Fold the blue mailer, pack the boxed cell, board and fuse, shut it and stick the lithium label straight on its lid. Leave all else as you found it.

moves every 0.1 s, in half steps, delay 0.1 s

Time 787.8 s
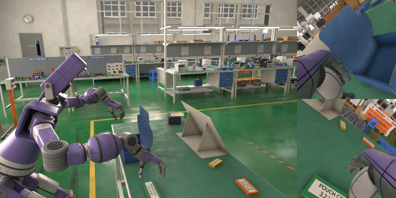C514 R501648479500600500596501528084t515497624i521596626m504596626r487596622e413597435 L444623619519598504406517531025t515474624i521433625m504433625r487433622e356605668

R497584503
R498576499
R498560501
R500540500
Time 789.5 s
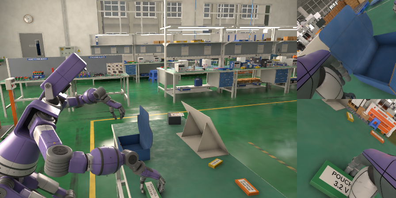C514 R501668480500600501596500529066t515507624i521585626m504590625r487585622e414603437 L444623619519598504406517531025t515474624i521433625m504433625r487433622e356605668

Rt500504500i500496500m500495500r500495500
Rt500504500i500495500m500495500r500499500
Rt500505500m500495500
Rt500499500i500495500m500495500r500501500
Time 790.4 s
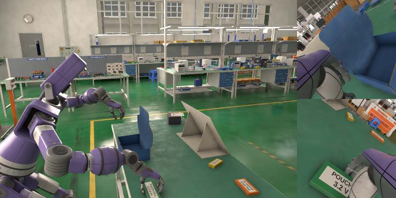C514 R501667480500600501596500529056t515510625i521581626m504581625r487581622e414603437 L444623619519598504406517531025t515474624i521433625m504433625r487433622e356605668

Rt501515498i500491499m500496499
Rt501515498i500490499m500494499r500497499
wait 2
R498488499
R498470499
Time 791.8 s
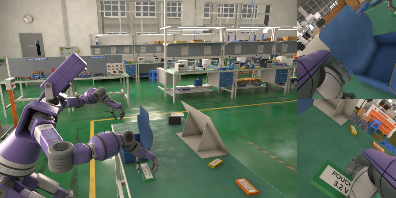C514 R494651499499600500596501529053t515512624i521580625m504580625r487580621e417600439 L444623619519598504406517531025t515474624i521433625m504433625r487433622e356605668

R467470597
R469468597e546504546
R472464594e548498553 Le499492502
R472460594e548500559
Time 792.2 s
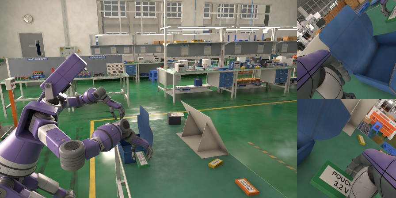C514 R487644520500600501595500530053t515512624i521580625m504580625r487580621e426602447 L444623619519598504406517531025t515474624i521433625m504433625r487433622e356605668

R471462592e548500567
R473464592e547496571
R471474598e545496579
R470486600e541500586
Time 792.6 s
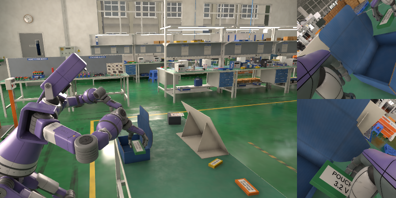C514 R482637537500600500595500530053t515512624i521580625m504580625r487580621e436602461 L444623619519598504406517531025t515474624i521433625m504433625r487433622e356604668

R471504598500498500500e532508586
R472518596e526512586
R472526596e520514586
R470526593e514514591
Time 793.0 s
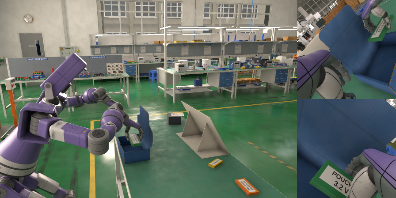C514 R475637561499600500595501530053t515512624i521580625m504580625r487580621e443603479 L444623619519598504406517531025t515474624i521433625m504433625r487433622e356604668

R475522576
R483516553
R493508527
hold
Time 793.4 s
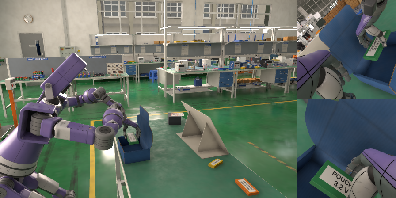C514 R470641577499600500595501531053t515512624i521580625m504580625r487580621e445606495 L444623619519598504406517531025t515474624i521433625m504433625r487433622e356604668

R500498500
hold
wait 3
R501498498
hold
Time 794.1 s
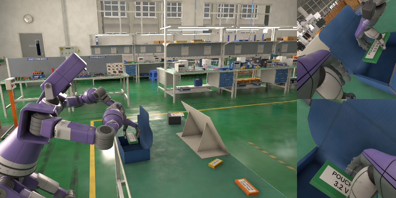C514 R470642579499600501595500531053t515512624i521580625m504580625r487580621e445606496 L444623619519598504406517531025t515474624i521433625m504433625r487433622e356604668

hold
hold
R500542500
R501582502
R501600502e486546498
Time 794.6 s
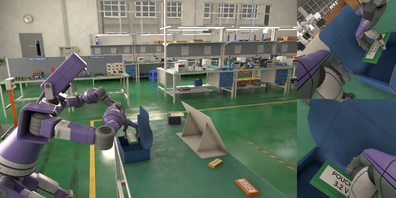C514 R470645579500600501595500531053t515512624i521580625m504580625r487580621e445608496 L444623619519598504406517531025t515474624i521433625m504433625r487433622e356604668

R499590502e488536499
R498564499
R498532499
R500516500
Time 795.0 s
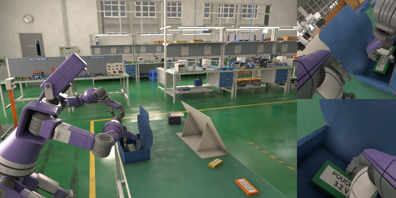C514 R470663579499600500595501531053t515512624i521580625m504580625r487580621e442617495 L444623619519598504406517531025t515474624i521433625m504433625r487433622e356604668

R500514500t500512499i499493499m501496499r500499500
R500506500t500504500i500498500m500499500
Rt500499500i500501500m500501500r500501500
Rt500499500i500502500m500502500r500502500
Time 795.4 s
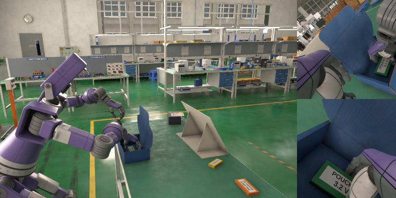C514 R470667579500600501595500531054t515511624i521580625m504580625r487580621e442618495 L444623619519598504406517531025t515474624i521433625m504433625r487433622e356604668

Rt500499500i500502500m500502500r500503500
Rt500498500i500503500m500503500r500503500
Rt500495500i500506500m500506500r500506500
Rt500493500i500511500m500509500r500509500
Ri500508500
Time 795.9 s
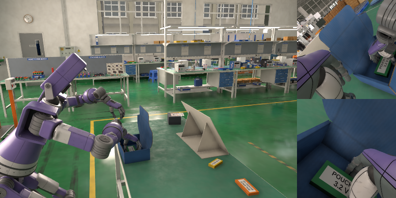C514 R470667579500600501595500531062t515508624i521584625m504584625r487584621e442618495 L444623619519598504406517531025t515474624i521433625m504433625r487433622e356604668

Ri500503500m500506500
hold
hold
Rm500501501
